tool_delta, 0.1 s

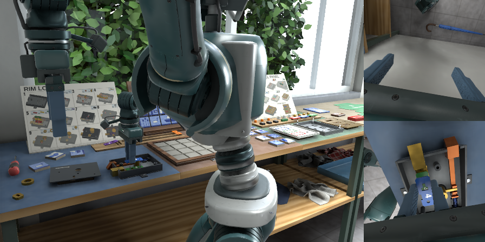R -176 397 1001, 0 100 0, -51 0 86, 25. L -217 133 507, 1 100 0, 43 0 -90, 110. Base. Camera 452, 0 25 97, 100 -2 0

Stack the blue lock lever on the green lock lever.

R500500501500500500475 B500500500
